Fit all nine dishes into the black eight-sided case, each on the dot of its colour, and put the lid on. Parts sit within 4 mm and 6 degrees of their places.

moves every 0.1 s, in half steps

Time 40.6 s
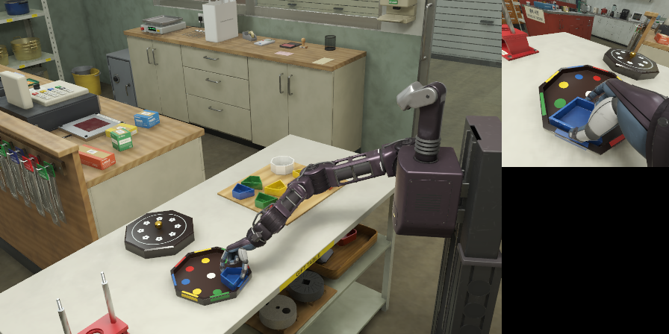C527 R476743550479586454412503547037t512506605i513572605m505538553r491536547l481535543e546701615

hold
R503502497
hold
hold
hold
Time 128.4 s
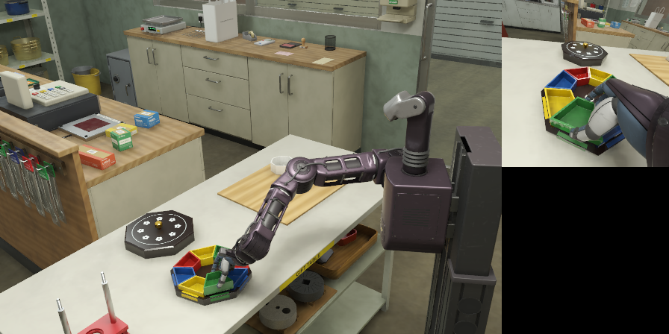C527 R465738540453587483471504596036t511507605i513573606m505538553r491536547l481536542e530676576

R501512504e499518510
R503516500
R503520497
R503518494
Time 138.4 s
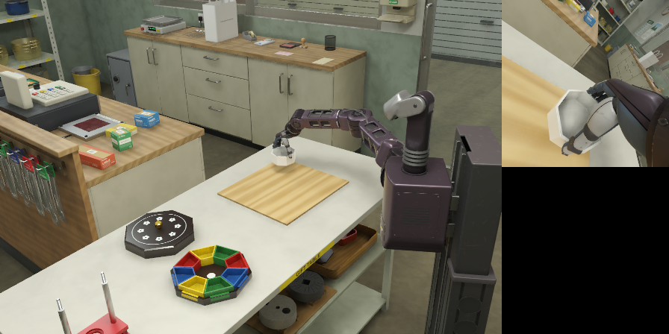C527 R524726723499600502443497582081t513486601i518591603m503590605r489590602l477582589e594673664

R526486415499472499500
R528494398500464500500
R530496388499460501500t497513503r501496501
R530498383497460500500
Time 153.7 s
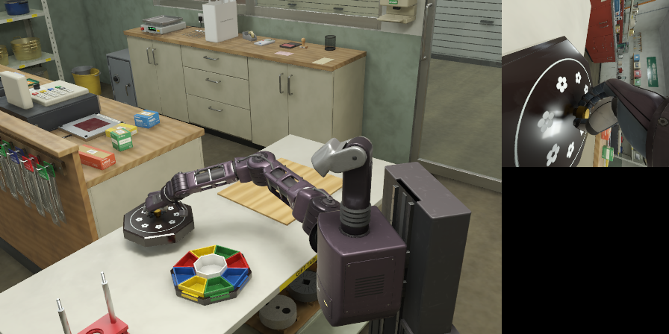C527 R411727615490579561401500483020t513523604i521555605m506555605r492534549l482533544e503676590

R534448459501482502500r500501498l500501499
R545468445501476502500
R554484434500470500500
R562496424499466498500
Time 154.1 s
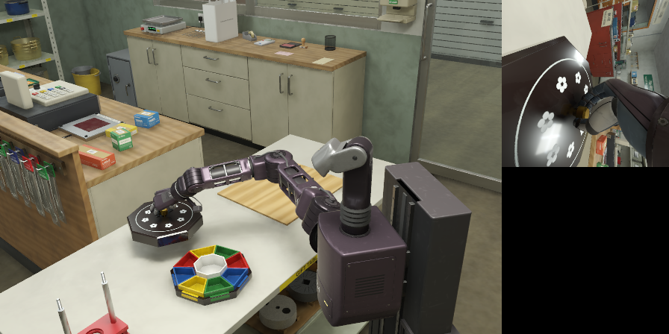C527 R421720603478579558406500465020t513523604i521555605m506555605r492534548l482534543e516678595

R566498418500464500500t501518495r499501499l500501499
R571500414500462500500
R573500413500460500500
R571500414499460498500
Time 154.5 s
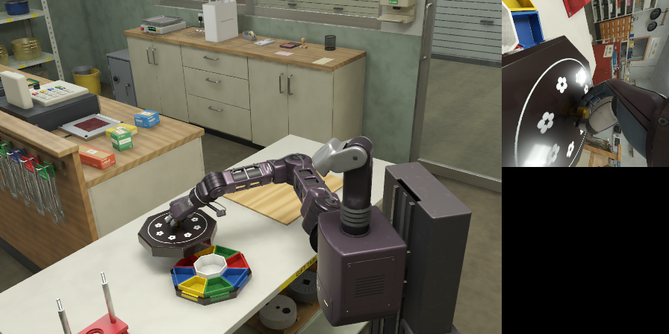C527 R434720586463578550419500441020t513523605i521555605m506555605r491535547l482535543e530683598

R569500414499460498500
R570500412499460498500
R569502414499460498500e549522498
R564504419497462499500e545518497
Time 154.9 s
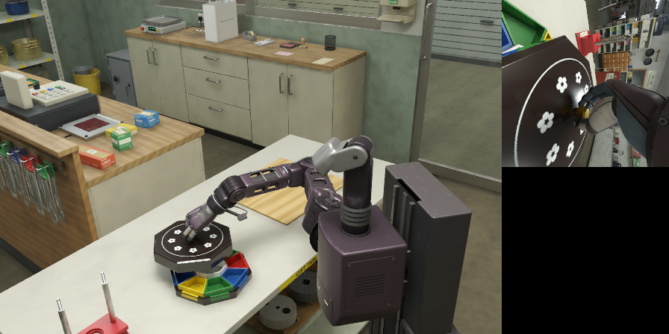C527 R448720568451578538439500421020t513523605i521555605m506555605r491535547l482535543e541687598

R554510430498468501500e536510497
R542514446499476498500e526504499
R528512464499484498500e514504498
R516510477499490498500
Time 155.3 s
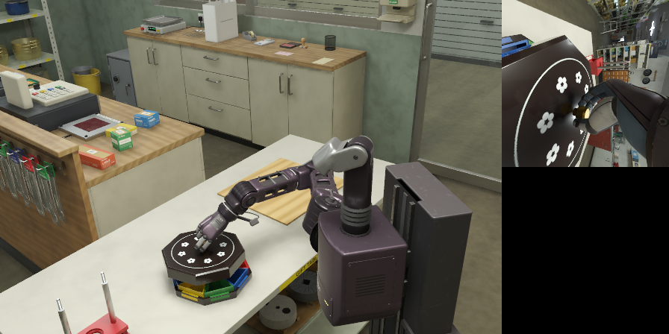C527 R455722559446579531451500413020t513523605i521555605m506555605r491535547l482535543e547688598

R508504488
hold
hold
hold
hold
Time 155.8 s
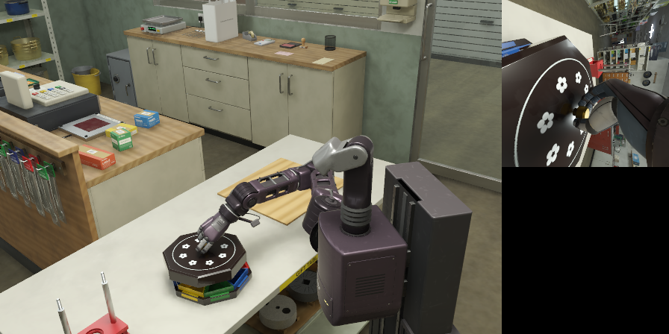C527 R456723558446579529453500412020t513523605i521555605m506555605r491535547l482535543e547688598

hold
R498500496
hold
hold
hold
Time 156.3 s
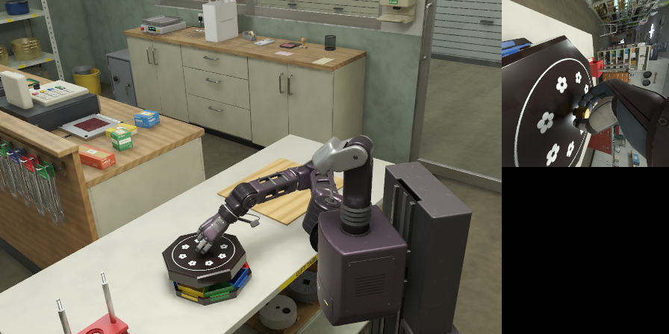C527 R456723558446579529453500412020t513523605i521555605m506555605r491535547l482535543e547688598

R508506499503502501500
R513514499504504500500t502518494r500501500
R514516498
R510510498502504499500
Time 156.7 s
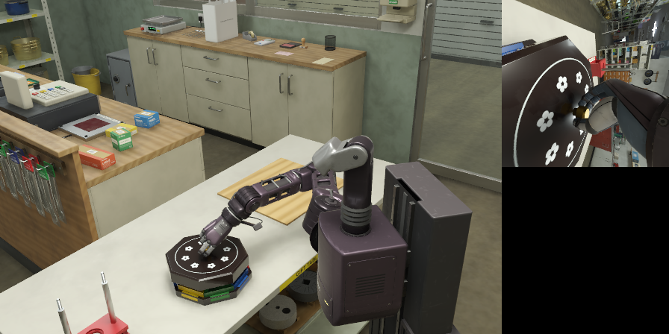C527 R458726558446578532451502413020t514523605i521555605m506555605r491536547l482535543e548689598

R508508499502504499500
R508510499504502498500
R505514498
R503516497
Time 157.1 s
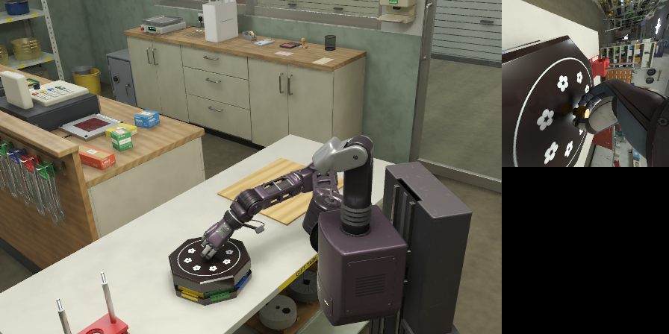C527 R459729559447578534450504414020t515523605i521555605m506555605r491536547l482535543e549689598

R501514497
R501512497
R501512497
R501512497
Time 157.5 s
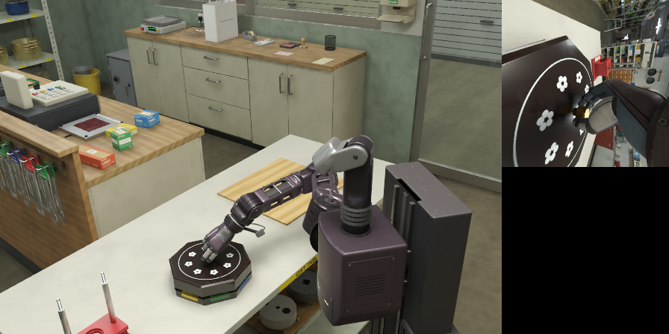C527 R459732559447578534450504414020t515523604i521555605m506555605r491536547l482535543e549689598

R498510496
R500510496
R501506497
hold
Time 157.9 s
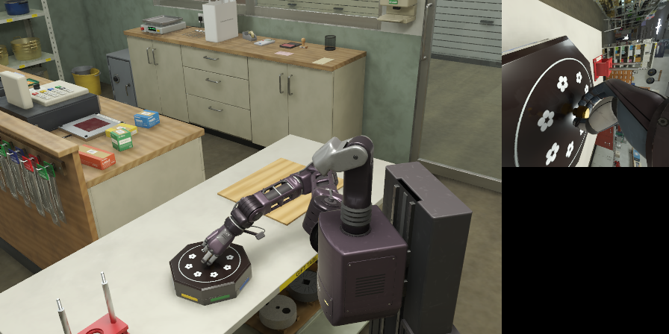C527 R459733558447578534450504414019t514523604i521555605m506555605r491536547l482535543e549689598

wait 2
R499500498t500509498i499495499m500496499
Rt501500500i500499500m500499500
Rt500498500i500502500m500502500
Rt500496500i500504500m500504500
Rt500490500i500511500m500511500r500500501l500500501
Rt499488500i500515500m500512500r500497503l501498502
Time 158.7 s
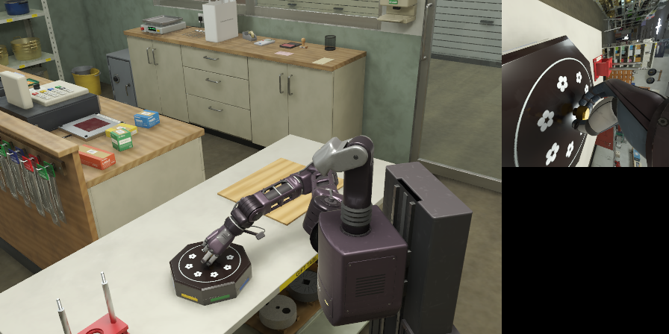C527 R459733558447578534450504414029t514518605i521559605m506560605r491536547l482535543e549689598

Rt499491500i499514500r500498505l500498504
Rt499496500i499511499m500503500r500499503l500499503
Ri498506499r500500502l500500502
Ri500498500r500500502l501500504
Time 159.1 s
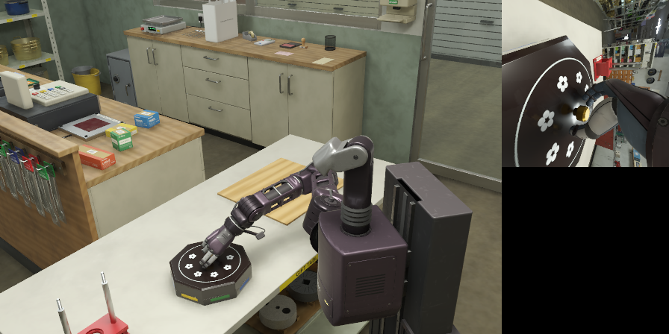C527 R459734558447578534450504414050t513509605i520575605m506569605r492534551l482533546e549689598

R499494498i500495501
R499480498i501494501r500500502l501499502
R499458498r500500502l500500501e506504499
R501436497
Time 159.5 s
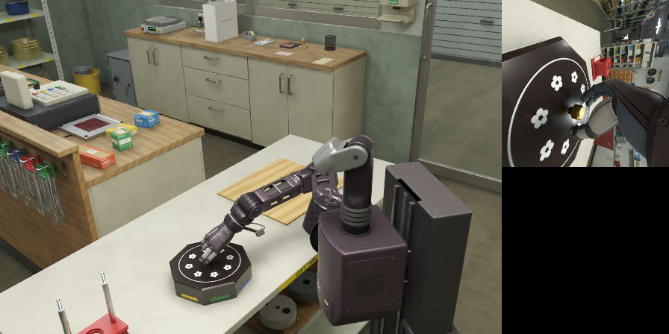C527 R459731559448578534450504414047t513509605i520569606m506568605r492534554l482533549e549689598

R500420496r500500502
R498410496
R499412498e486496502
R499424498
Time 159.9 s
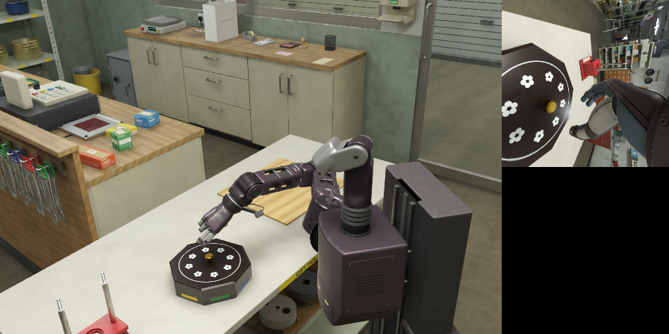C527 R459712558447578534450504414047t513509605i520569606m506568605r492534556l482533550e548688598

R499442498
R499464498
R499480498
hold
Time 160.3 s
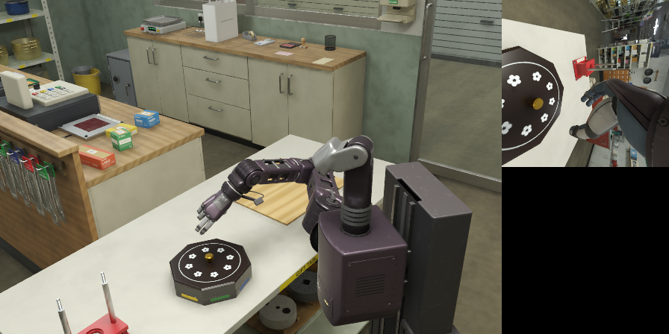C527 R459704558447578534450504414047t513509605i520569606m506568605r492534556l482533550e545687598

hold
hold
hold
hold
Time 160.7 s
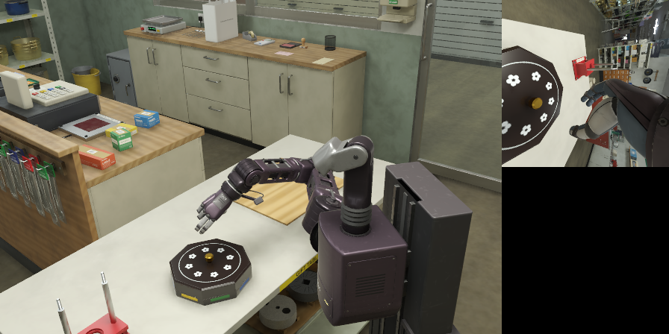C527 R459703558447578534450504414047t513509605i520569606m506568605r492534556l482533550e545687598

hold
hold
hold
hold
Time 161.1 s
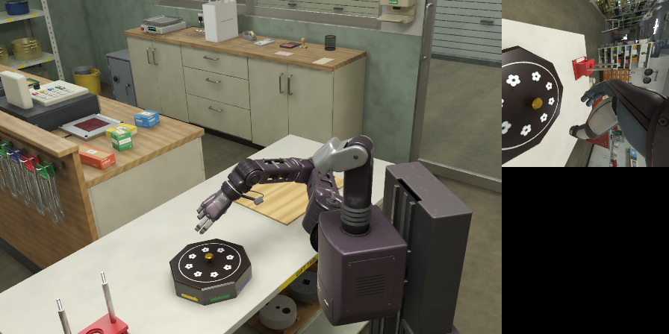C527 R459703558447578534450504414047t513509605i520569606m506568605r492534556l482533550e545687598

R499498498
done
